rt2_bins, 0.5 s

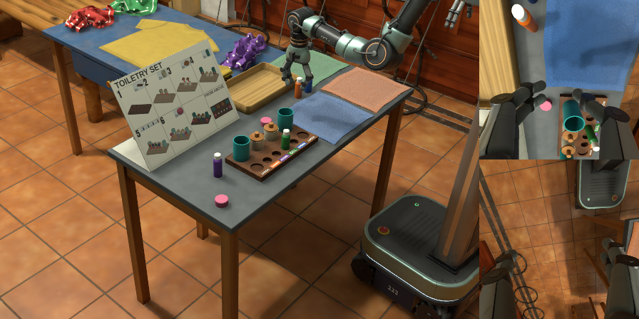R 294 -399 205, 0 0 -100, 0 100 0, 126, tips 0 -75 146, 12 74 147, -12 74 147. L 454 367 136, 0 0 -100, -100 -9 0, 40, tips 0 29 145, 12 -28 147, -12 -28 147. Base. Camera -703 1699 1117, 59 -54 -60, -67 -74 1

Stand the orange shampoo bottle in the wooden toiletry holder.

0 128 128 128 128 128 128 0 128 128 128 128 128 128 128 128 128 164 78 128 128 128 128 174 128 128 128 128 128 128 128 128 128 128 128 128
